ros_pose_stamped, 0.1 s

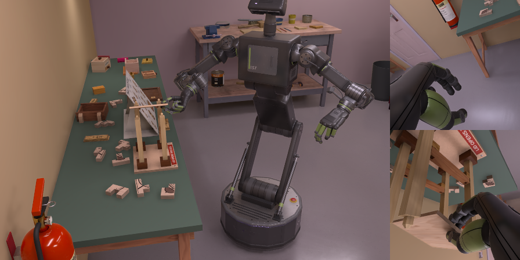R 587 -276 275, 85 -51 14, 32 30 -90, 1, tips 15 38 124, 24 54 125, 6 55 125, -10 43 56, -22 42 51. L 426 424 206, 2 -14 -99, -92 37 -7, 33, tips 15 -23 124, 24 -71 125, 6 -71 125, -10 -40 66, -21 -39 59. Base. Camera 1877 738 952, -75 -49 -44, -54 84 -3
right_pose: {position: {x: 0.5874, y: -0.2758, z: 0.2746}, orientation: {x: -0.194, y: 0.627, z: -0.561, w: 0.505}}
right_gripper: {position: 0.0014}
right_thumb: {thumb_x: 0.0147, thumb_y: 0.0379, thumb_z: 0.1237}
right_index: {index_x: 0.0243, index_y: 0.0539, index_z: 0.1253}
right_middle: {middle_x: 0.0058, middle_y: 0.0548, middle_z: 0.1252}
right_ring: {ring_x: -0.0100, ring_y: 0.0431, ring_z: 0.0557}
right_little: {little_x: -0.0220, little_y: 0.0416, little_z: 0.0507}
left_pose: {position: {x: 0.4256, y: 0.4244, z: 0.2063}, orientation: {x: 0.556, y: -0.828, z: 0.065, w: 0.033}}
left_gripper: {position: 0.0328}
left_thumb: {thumb_x: 0.0147, thumb_y: -0.0230, thumb_z: 0.1242}
left_index: {index_x: 0.0240, index_y: -0.0708, index_z: 0.1250}
left_middle: {middle_x: 0.0061, middle_y: -0.0708, middle_z: 0.1254}
left_ring: {ring_x: -0.0097, ring_y: -0.0404, ring_z: 0.0660}
left_little: {little_x: -0.0214, little_y: -0.0393, little_z: 0.0593}
base: {forward: 0.0000, left: 0.0000, turn_left: 0.000}

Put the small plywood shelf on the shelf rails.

right_pose: {position: {x: 0.5835, y: -0.2782, z: 0.2622}, orientation: {x: -0.200, y: 0.627, z: -0.565, w: 0.498}}
right_gripper: {position: 0.0000}
right_thumb: {thumb_x: 0.0182, thumb_y: 0.0616, thumb_z: 0.1133}
right_index: {index_x: 0.0216, index_y: 0.0445, index_z: 0.1214}
right_middle: {middle_x: 0.0059, middle_y: 0.0458, middle_z: 0.1214}
right_ring: {ring_x: -0.0101, ring_y: 0.0434, ring_z: 0.0556}
right_little: {little_x: -0.0217, little_y: 0.0416, little_z: 0.0507}
left_pose: {position: {x: 0.4254, y: 0.4242, z: 0.2065}, orientation: {x: 0.556, y: -0.828, z: 0.064, w: 0.032}}
left_gripper: {position: 0.0333}
left_thumb: {thumb_x: 0.0147, thumb_y: -0.0228, thumb_z: 0.1242}
left_index: {index_x: 0.0240, index_y: -0.0716, index_z: 0.1251}
left_middle: {middle_x: 0.0060, middle_y: -0.0711, middle_z: 0.1254}
left_little: {little_x: -0.0212, little_y: -0.0393, little_z: 0.0588}
base: {forward: 0.0000, left: -0.0003, turn_left: 0.000}
